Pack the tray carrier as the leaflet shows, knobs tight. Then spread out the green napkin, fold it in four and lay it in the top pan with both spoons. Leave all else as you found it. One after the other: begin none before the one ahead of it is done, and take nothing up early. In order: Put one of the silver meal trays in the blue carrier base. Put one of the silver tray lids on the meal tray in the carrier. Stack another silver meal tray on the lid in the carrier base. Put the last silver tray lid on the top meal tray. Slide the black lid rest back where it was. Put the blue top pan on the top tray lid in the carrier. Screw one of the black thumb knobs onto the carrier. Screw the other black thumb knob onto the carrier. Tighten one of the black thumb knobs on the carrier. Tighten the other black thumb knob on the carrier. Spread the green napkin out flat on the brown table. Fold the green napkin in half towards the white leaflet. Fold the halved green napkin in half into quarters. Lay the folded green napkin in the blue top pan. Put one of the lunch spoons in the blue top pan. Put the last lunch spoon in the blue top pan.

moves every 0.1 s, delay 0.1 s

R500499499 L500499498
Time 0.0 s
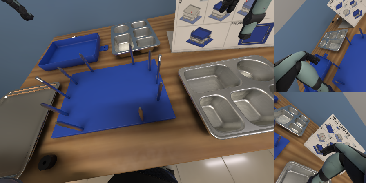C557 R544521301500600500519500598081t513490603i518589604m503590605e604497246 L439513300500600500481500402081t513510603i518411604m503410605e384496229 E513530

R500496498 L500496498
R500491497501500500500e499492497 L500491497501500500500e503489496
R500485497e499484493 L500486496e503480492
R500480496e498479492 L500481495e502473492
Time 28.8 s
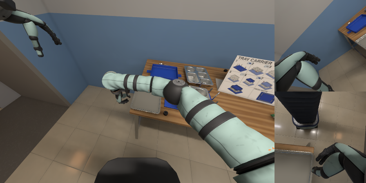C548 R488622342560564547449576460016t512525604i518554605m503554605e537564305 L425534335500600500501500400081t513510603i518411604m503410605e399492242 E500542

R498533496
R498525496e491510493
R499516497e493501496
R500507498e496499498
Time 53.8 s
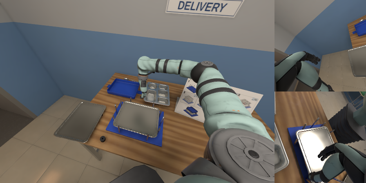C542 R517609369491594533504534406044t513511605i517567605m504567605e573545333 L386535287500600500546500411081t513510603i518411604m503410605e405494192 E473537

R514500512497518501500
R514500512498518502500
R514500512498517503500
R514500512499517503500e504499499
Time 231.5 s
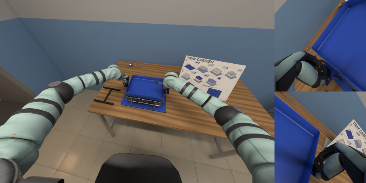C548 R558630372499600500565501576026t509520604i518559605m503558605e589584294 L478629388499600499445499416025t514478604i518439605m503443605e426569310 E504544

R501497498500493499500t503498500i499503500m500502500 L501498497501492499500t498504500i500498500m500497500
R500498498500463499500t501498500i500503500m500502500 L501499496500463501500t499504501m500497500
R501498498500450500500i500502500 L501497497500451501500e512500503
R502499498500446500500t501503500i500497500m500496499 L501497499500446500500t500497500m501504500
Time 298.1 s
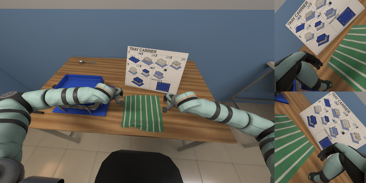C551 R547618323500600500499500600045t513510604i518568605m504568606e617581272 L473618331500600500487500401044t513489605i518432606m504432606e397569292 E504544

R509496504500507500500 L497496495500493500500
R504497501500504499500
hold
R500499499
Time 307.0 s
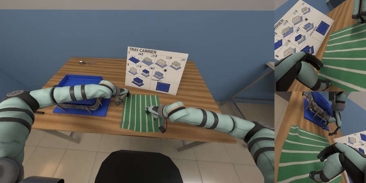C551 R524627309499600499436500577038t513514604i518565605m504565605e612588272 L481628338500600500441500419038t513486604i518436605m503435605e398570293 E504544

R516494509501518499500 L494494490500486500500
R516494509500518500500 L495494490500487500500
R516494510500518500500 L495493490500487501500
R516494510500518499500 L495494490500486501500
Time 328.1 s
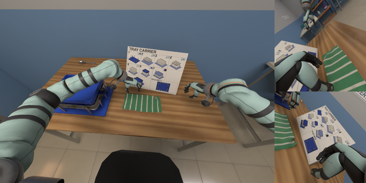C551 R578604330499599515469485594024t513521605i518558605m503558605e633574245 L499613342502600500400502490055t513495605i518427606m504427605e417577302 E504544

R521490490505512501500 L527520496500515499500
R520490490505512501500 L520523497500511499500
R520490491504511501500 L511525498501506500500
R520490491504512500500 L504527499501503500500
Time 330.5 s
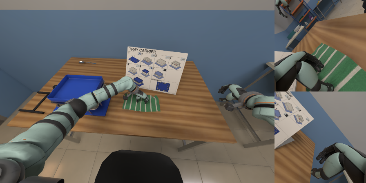C551 R606592320509594533524466591024t513521605i518558605m503558605e636570222 L510642342502600500401502512042t513496604i518439606m504443605e433590300 E504544

Lm500506499
Li500505500m500505500
Li500504500m500505500
Li500504500m500505500
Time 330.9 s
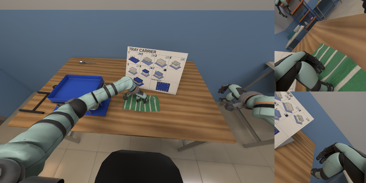C551 R606592320509594533524466591024t513521605i518558605m503558605e636570222 L510642342502600500401502512035t513495604i518447605m504449605e433590300 E504544

Li500505500m500505500
Li500505500m500505500
Li500506500m500505500
Li500506500m500505500
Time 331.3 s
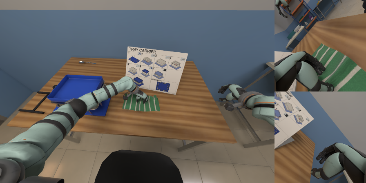C551 R606592320509594533524466591024t513521605i518558605m503558605e636570222 L511642342502600500401502512031t513496604i517451606m504454605e433590300 E504544

Li500506500m500505500
Li500507499m500506500
Li500506498
Lt500488500i500506498m500502499
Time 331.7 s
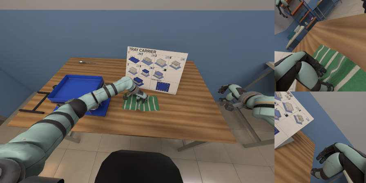C551 R606592320509594533524466591024t513521605i518558605m503558605e636570222 L510642342502600500401502512023t513495604i518458605m504460605e432590300 E504544

Lt501479498i499509496m500504497
Lt502470495i498512494m500507496
Lt502473495i498511494
Lt502479495
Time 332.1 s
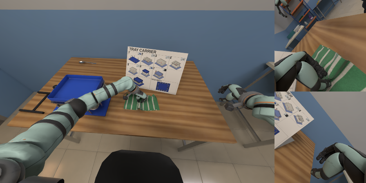C551 R607592320509594533524466591024t513521605i518558605m503558605e636570221 L510642342502600500401502512001t513480603i517468601m505466602e433590300 E504544

Li499507496
L499502499t502481495
Lt502481495
hold
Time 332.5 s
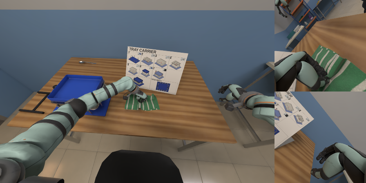C551 R607592320509594533524466591024t513521605i518558605m503558605e636570221 L510642342502600500401502512000t513479603i517467602m505466603e433590299 E504544

L499501499
L500497499
L500491499
L500485499t502481495
L500481498t502481494
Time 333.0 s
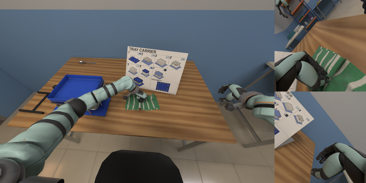C551 R606592320509594533524466591024t513521605i518558605m503558605e636570221 L510640341502600500401502512000t513478604i517466602m505466603e432589300 E504544

L499476499
L499471499
L500469499
L499467499
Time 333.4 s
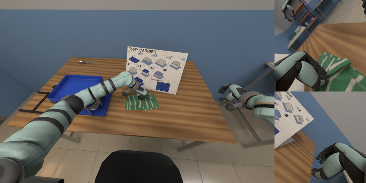C551 R606592320509594533524466591024t513521605i518558605m503558605e636570221 L511629341502600500401502512000t513478604i517466602m505466603e429584302 E504544

L499467499
L499467499
L499466499
L499464499
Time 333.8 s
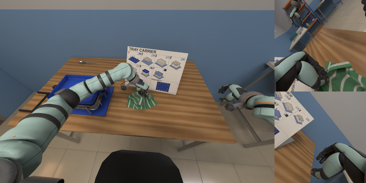C551 R606592320509594533524466591024t513521605i518558605m503558605e636570221 L511615341502600500401502512000t513478604i517466602m505466603e427576305 E504544

L499458499
L499452499
L499449499
L499450499
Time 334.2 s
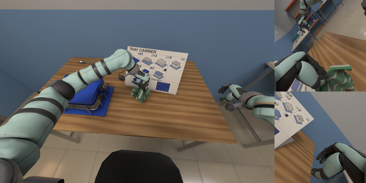C551 R607592320509594533524466591024t513521605i518558605m503558605e636570221 L511599341502600500401502512000t513478604i517466602m505466603e426568308 E504544

L499453499
L499459499
L499470499
L499482499
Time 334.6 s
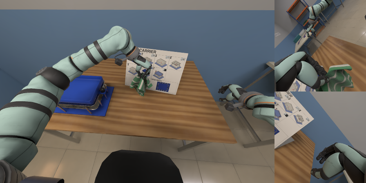C551 R606592320509594533524466591024t513521605i518558605m503558605e636570221 L511577341502600500401502512000t513478604i517466602m505466603e427554311 E504544

L499491499
hold
hold
hold
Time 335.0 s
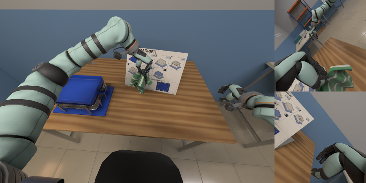C551 R606592320509594533524466591024t513521605i518558605m503558605e636570221 L511574341502600500401502512000t513478604i517466602m505466603e427553311 E504544

hold
L498499499
L497500499
hold
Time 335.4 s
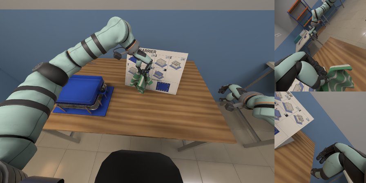C551 R606592320509594533524466591024t513521605i518558605m503558605e636570221 L510574341502600500401502512000t513478604i517466602m505466603e427553311 E504544

hold
hold
hold
hold
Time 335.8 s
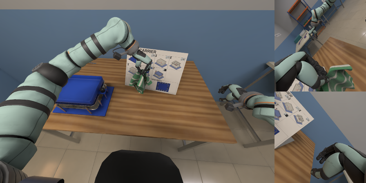C551 R606592320509594533524466591024t513521605i518558605m503558605e636570221 L510575341502600500401502512000t513478604i517466602m505466603e427553311 E504544

hold
hold
hold
hold
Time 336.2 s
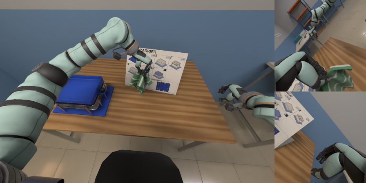C551 R606592320509594533524466591024t513521605i518558605m503558605e636570221 L510575341502600500401502512000t513478604i517466602m505466603e427553311 E504544

hold
hold
hold
hold
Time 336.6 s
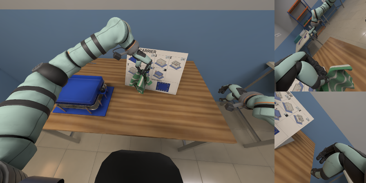C551 R606592320509594533524466591024t513521605i518558605m503558605e636570221 L510575341502600500401502512000t513478604i517466602m505466603e427553311 E504544

hold
hold
hold
hold
L494502499
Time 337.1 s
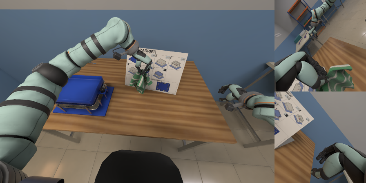C551 R606592320509594533524466591024t513521605i518558605m503558605e636570221 L510575341502600500401502512000t513478604i517466602m505466603e427553311 E504544

L487508500500500501500
L477516502501500503500
L468523503501500504500
L461528504500500505500
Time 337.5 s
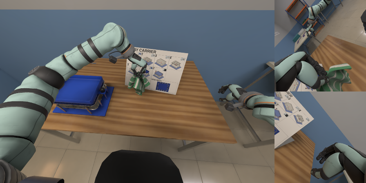C551 R606592320509594533524466591024t513521605i518558605m503558605e636570221 L501582342499600501401499511000t513478604i517466602m505466603e420557309 E504544

L459530504501500506500
L458530504501500506500
L458531504501500506500
L459531504501500506500
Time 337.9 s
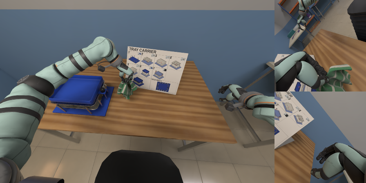C551 R607592320509594533524466591024t513521605i518558605m503558605e636570221 L485594344491600501401491512000t513478604i517466602m505466603e412561304 E504544

L462530504501500507500
L475530502501500509500
L490529500501500510500
L506526498501500512500
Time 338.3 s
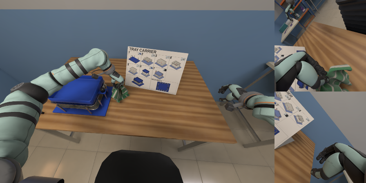C551 R607592320509594533524466591024t513521605i518558605m503558605e637570221 L471610346478597503403478511000t513478604i517466602m505466603e407566300 E504544

L518521497502500512500
L525514496502500510500
L529508495502500508500
L530505495501500507500
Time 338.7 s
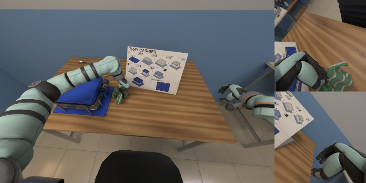C551 R607592320509594533524466591024t513521605i518558605m503558605e636570221 L479617345464593504408464511000t513477604i517466602m505466603e414567304 E504544

L530504495501500506500
L530505495501500505500
L529507495501500504500
L528510495501500502500
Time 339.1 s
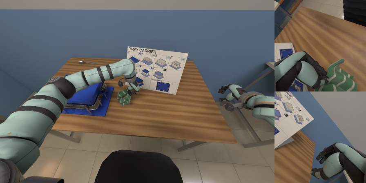C551 R607592320509594533524466591024t513521605i518558605m503558605e636570221 L494621343455589505412454510000t513477604i517466602m505465603e431567309 E504544

L526512495501500501500
L525514495
L524516496
L523517496500500499500
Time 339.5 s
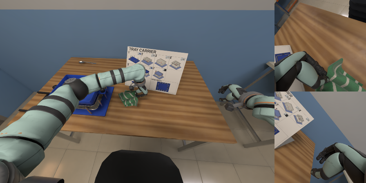C551 R606592320509594533524466591024t513521605i518558605m503558605e636570221 L506628342453588505412453510000t513477604i517466602m505465603e442571309 E504544

L521517496500500498500
L521516496500500496500
L520516496500500496500
L517514497500500495500
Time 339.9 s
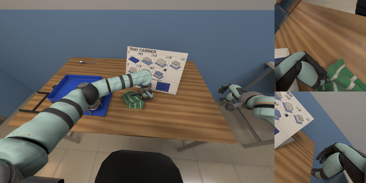C551 R606592320509594533524466591024t513521605i518558605m503558605e636570221 L516636340457590505411456510000t513477604i517466602m505465603e452576307 E504544

L514511497500500493500
L511508497500500493500
L507505498500500494500t502482495
L504502499t501487497i500502499m499497501
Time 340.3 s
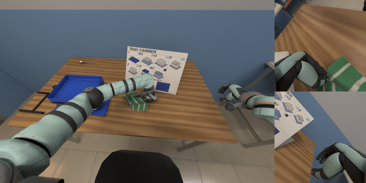C551 R606592320509594533524466591024t513521605i518558605m503558605e636570221 L521640340465594504407465511000t513477604i517466602m505465603e454580305 E504544

L502500499500500498500t500496499i501486503m499486502
L501498498500500498500t500503500i501480502m499477502
L501498498500501498500t499507501i500479502m499482501
L501498499500501498500i500484500m499487500
